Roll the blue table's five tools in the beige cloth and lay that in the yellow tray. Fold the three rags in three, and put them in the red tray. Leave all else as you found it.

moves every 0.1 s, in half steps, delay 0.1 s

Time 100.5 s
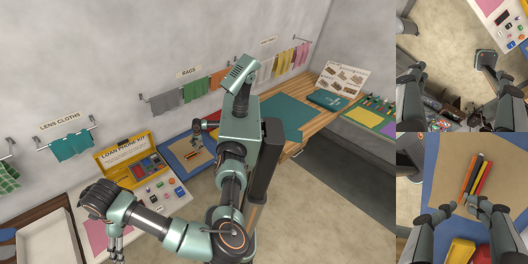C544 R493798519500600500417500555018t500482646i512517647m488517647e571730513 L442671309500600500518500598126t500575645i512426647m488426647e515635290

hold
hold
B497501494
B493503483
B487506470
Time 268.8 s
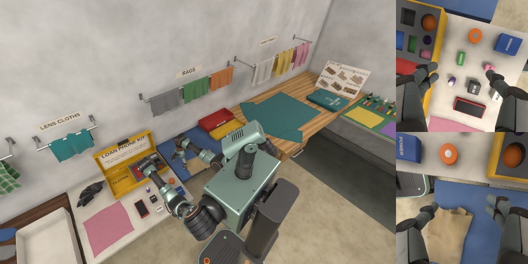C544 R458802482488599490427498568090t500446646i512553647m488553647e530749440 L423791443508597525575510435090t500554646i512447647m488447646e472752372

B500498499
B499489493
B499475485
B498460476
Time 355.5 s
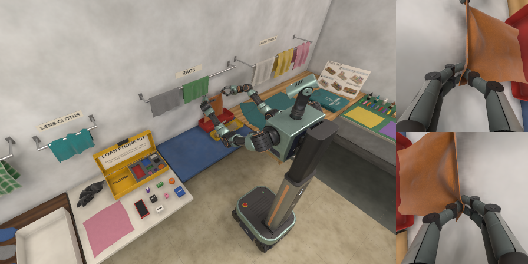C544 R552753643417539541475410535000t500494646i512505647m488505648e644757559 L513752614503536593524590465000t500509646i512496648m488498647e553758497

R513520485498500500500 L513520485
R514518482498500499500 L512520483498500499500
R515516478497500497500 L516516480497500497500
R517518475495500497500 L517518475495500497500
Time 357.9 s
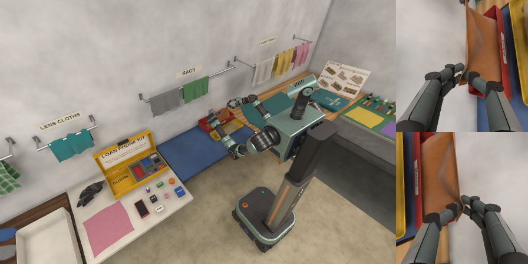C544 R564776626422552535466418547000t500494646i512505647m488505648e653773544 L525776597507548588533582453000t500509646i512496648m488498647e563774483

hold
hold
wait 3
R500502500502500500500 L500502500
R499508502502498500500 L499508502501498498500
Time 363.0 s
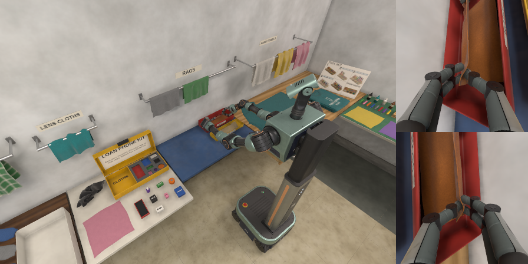C544 R557807635430567525457433560000t500494646i512505647m488505648e646761557 L518808607514560579544567441000t500509646i512496648m488498647e554761494

R516488480490500492500 L516488480490500494500
R511490485 L511492485495500495500
R506494490497500497500 L506494490497500497500
hold
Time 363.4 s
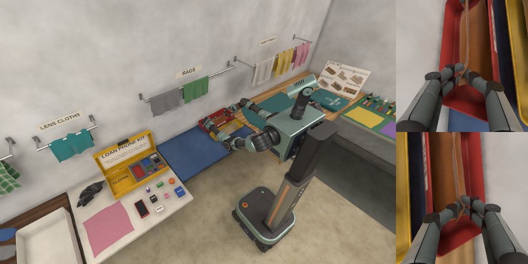C544 R560806632433571521454438564000t500494646i512505647m488505648e647762556 L521806603516565575547562437000t500509646i512496648m488498647e555763493

hold
hold
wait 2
R502496500 L500496500
R500496500
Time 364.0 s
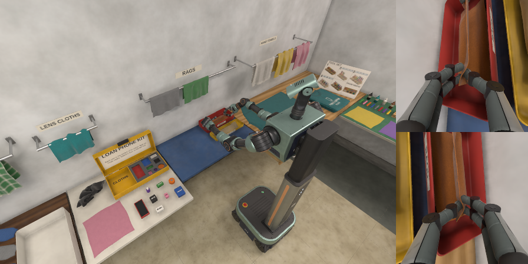C544 R560806632433572520454439564000t500494646i512505647m488505648e647762556 L521806604516565575547561436000t500509646i512496648m488498647e555763493

hold
hold
hold
R501498498500498502500t500511495i500493497m500490495 Lt500489494i500510495m500507496
R503498497t500499498i500504499m500502498 L501496498t500500498i500498498m500495499
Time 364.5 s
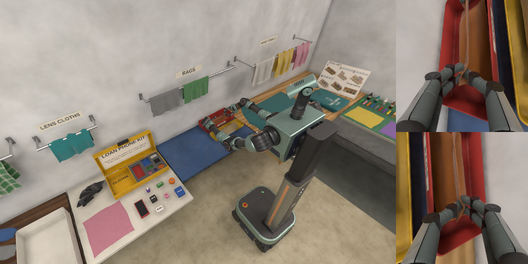C544 R560806632433571520454438564000t500494646i512505647m488505648e647762556 L521806604516565575547561436000t500509646i512496648m488498647e555763493

R503496497500498500500t500486499i500515500m500514499 L503496497t500512499i500485499m500483500
R503494495t500481500i500519500m500517499 L503494495t500516500i500483499m500479500
R503494495t500483500i500516500m500517499 L505494495t500515500i500483500m500482500
R504496493t500491500i500508500m500510500 L505494495t500507500m500490500
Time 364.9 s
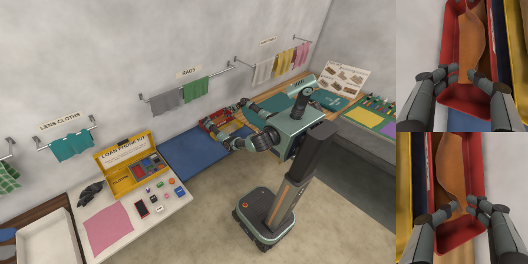C544 R560805632433571519453439563029t500476646i512522646m488521646e647762556 L521805603516565575547561437027t500523645i512479646m488478646e555763492

R504494493t500497500m500504500 L504496493t500504500m500496500
R506494492t500499500 L506494492
R506492492 L506492490
R506490490502500501500 L508490490502500501500
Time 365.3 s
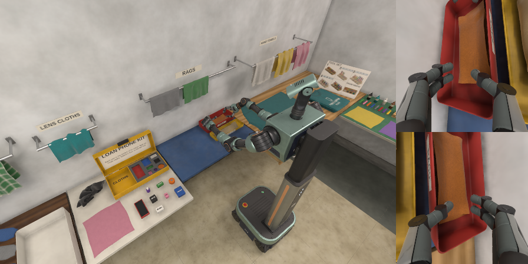C544 R561804630433571519453439563032t500475646i512524646m488524647e648763555 L522804602516565574547561436033t500526645i512476646m488476646e556765491

R509486487503500503500 L509486487
R512484483505500503500 L513482485505500503500t500499500
R514480482505500505500 L514478482505500505500
R514478480505500505500 L516478480507500504500
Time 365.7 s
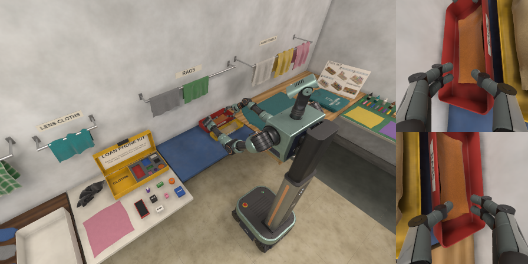C544 R563802628431569522455436562032t500475646i512524646m488524647e650768551 L524802599515563576545564438032t500525645i512476646m488476646e559769488

R516474480508500506500 L516474480510500506500
R515470478512500507500 L515472478512500507500
R515466478515500511500 L515466478515500511500
R517464477517500512500 L517464477517500512500
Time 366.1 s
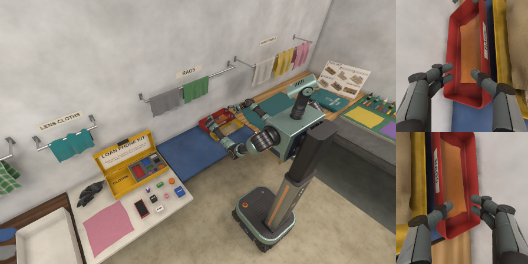C544 R566795623427562528459427555032t500475646i512524646m488524647e654774544 L527795595511556582541573445032t500525645i512476646m488476646e564775482

R518466479518500514500 L516464480517502512500
R514468480515500513500 L514466482515502513500
R511474485513500509500 L511474485513500509500
R508482490510500506500 L508484490510500506500
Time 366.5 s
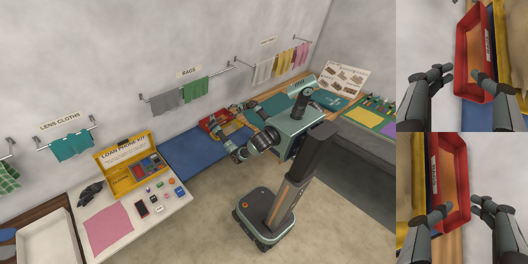C544 R569789620422553534465419547032t500475646i512524646m488524647e657778537 L530789591507548587535581453032t500525645i512476646m488476646e568779476

R505490495505500505500 L505490495
L501496498
hold
hold
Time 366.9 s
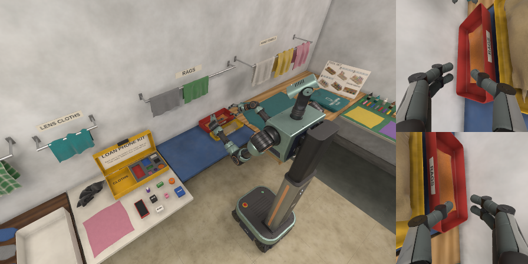C544 R569788620422551535466418546032t500475646i512524646m488524647e658779536 L530788591507547588534582454032t500525645i512476646m488476646e569779475

hold
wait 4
B500503500
B500512500
B499526500
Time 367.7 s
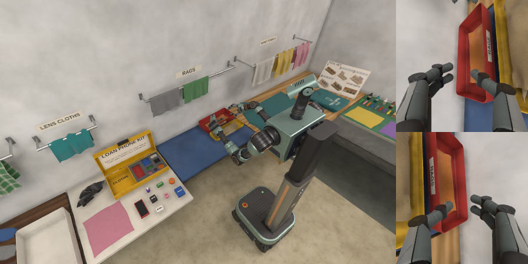C544 R567788619421551534467418546032t500475646i512524646m488524647e657779535 L528788590507547588534582453032t500525645i512476646m488476646e567779474

B498540499
B498551499
B498559499
B498564499
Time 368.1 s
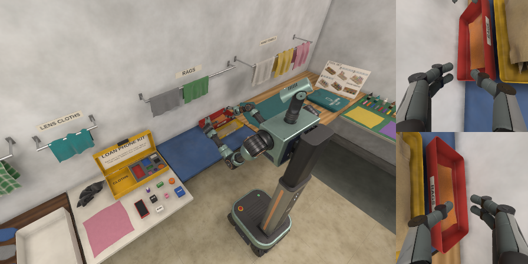C544 R552788607422551535467418546032t500475646i512524646m488524647e641779523 L513788579507547588534582454032t500525645i512476646m488476646e551779462

B498563499
L502498500 B498560499
B498556499
B498548499
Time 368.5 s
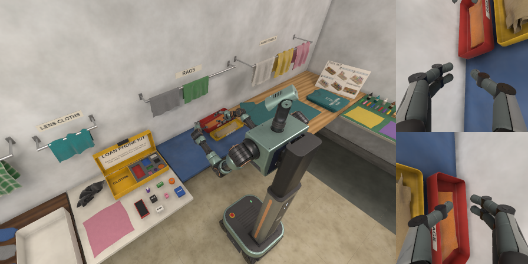C544 R529788591422552535467418546032t500475646i512524646m488524647e621779508 L490788562508547588534582453032t500525645i512476646m488476646e531779448

B499536500
B499523500
hold
hold
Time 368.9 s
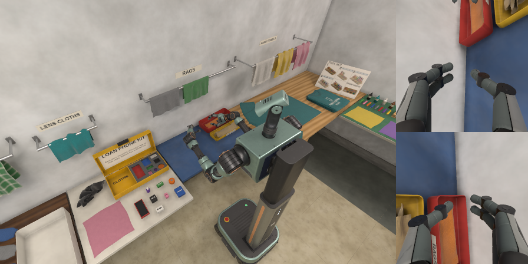C544 R522788586422552535466418546032t500475646i512524646m488524647e612779502 L483789557508547588534582454032t500525645i512476646m488476646e522779441

hold
hold
hold
hold
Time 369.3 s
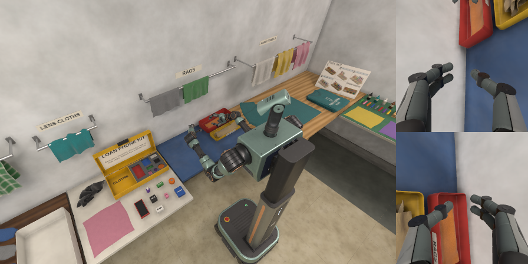C544 R524788586422551535467418546032t500475646i512524646m488524647e612779502 L484788558508547588534582453032t500525645i512476646m488476646e523779442

hold
R502498500
hold
hold
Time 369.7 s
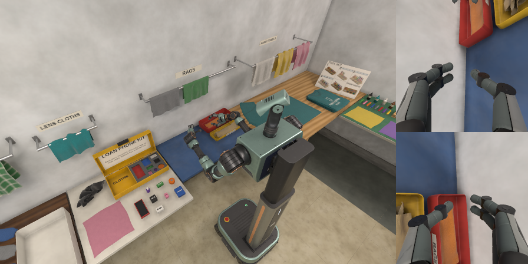C544 R523788586422551535467418546032t500475646i512524646m488524647e612779502 L484788558508547588534582453032t500525645i512476646m488476646e522779442

hold
R499494502505500503500 L499494502505500503500
R496488507508500506500 L496488507508500506500
R493482512513500509500 L493482512513500511500
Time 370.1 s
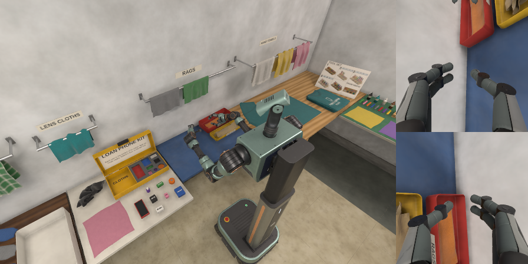C544 R522787587421549536468416544032t500475646i512524646m488524647e612779502 L483788559507545589532584456032t500525645i512476646m488476646e522779442

R490476517520500514500 L491474514520500514500
R488468519525500519500 L490468517525500517500
R487462522528500522500 L490462519529500520500
R488458519530500522500 L490458519530500522500
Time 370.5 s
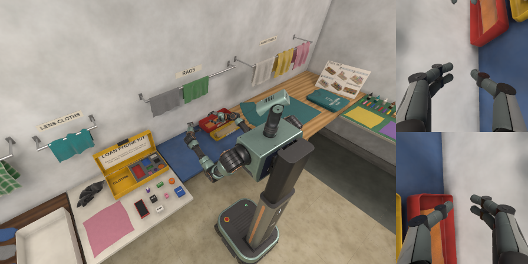C544 R520781592416532543479407529032t500475646i512524646m488524647e613779502 L481781563502529596521593471032t500525645i512476646m488476646e523779442

R492456516530500522500 L491456514530500524500
R495454512532500523500 L495454512532500523500
R496454509532500523500 L498454507532500521500
R499454504530500524500 L501454504532500521500
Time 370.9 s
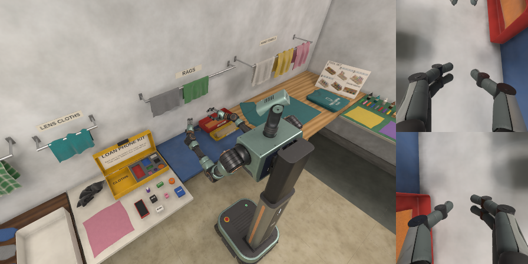C544 R518770595412505548497400504032t500475646i512524646m488524647e614779502 L479770566499505600504600495032t500525645i512476646m488476646e523779442

R500454502530500524500 L502454501530498524500
R503456497530500524500 L504454499530498524500
R507454494532500521500 L507454496530500524500
R510454489532500521500 L508454492532500523500
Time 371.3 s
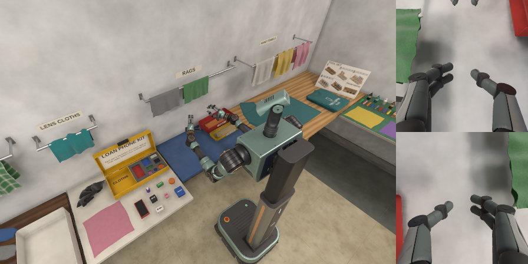C544 R518761595413481546513402482032t500475646i512524646m488524647e614780502 L480761566500483598487598517032t500525645i512476646m488476646e523780442

R511454487530500524500 L511456487532500523500
R515456484530500524500 L515456484530500524500
R516458482530500524500 L517458484530500522500
R518464479528502520500 L514462482528500520500
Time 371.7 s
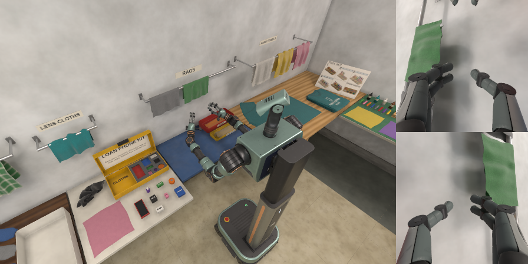C544 R521752592418458539528411463032t500475646i512524646m488524647e615779503 L483752563504462592473589538032t500525645i512476646m488476646e524780442

R516470482525502517500 L512470483525500517500
R513478485517500512500 L511478485517500512500
R510484489513500509500 L510484489512500507500
R506490492 L506490492507500504500
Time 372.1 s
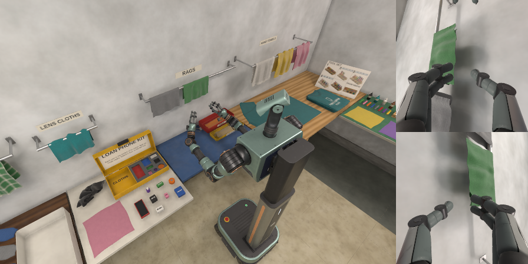C544 R524748589423447535534419453032t500475646i512524646m488524647e615779503 L485748561507452587466581547032t500525645i512476646m488476646e524779442

hold
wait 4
R500498498
R499498496
hold
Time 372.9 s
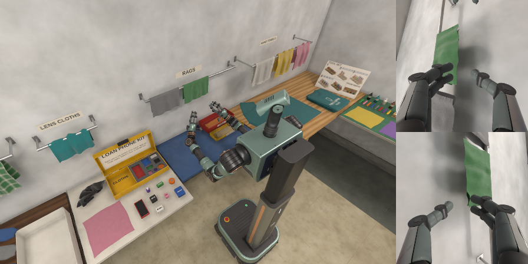C544 R524748589423447534534419453032t500475646i512524646m488524647e614779503 L485748560507452587466581548032t500525645i512476646m488476646e524779442

R501498498
hold
L502498500
R497492503 L497494503500500502500
R492488508502498501500 L492490508
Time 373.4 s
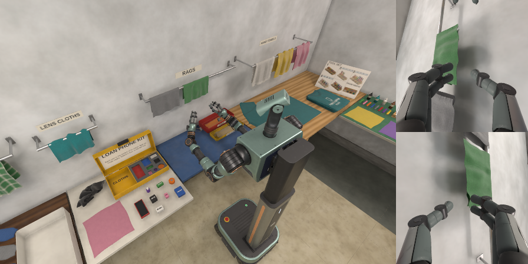C544 R523748589423447534534419453032t500475646i512524646m488524647e614779503 L484747561507451587465581548032t500525645i512476646m488476646e523779443

R483480516503498503500 L483482516500500502500
R479474524503500503500 L479478524503500503500
R474466527503500503500 L474472527
R474464527505500503500 L474470527503500503500
